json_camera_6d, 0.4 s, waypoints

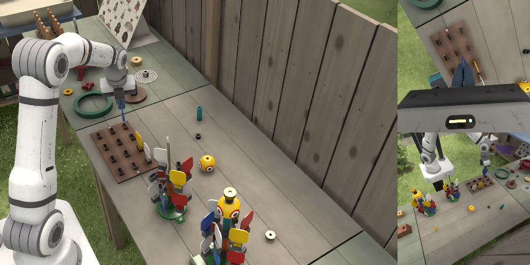R -273 -97 1397, -4 60 80, 98 -14 16, 2. Base. Camera 1939, 1 -73 -68
{"arm": {"position": [-0.273, -0.097, 1.397], "rotation": [-0.205, -0.785, 0.584, 0.978, -0.138, 0.157], "gripper": 0.002}, "base": [0.000, 0.000, 0.000]}

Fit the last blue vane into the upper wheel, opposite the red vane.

{"arm": {"position": [-0.241, -0.043, 1.271], "rotation": [0.229, -0.775, 0.590, 0.973, 0.164, -0.163], "gripper": 0.000}, "base": [0.000, 0.000, 0.000]}
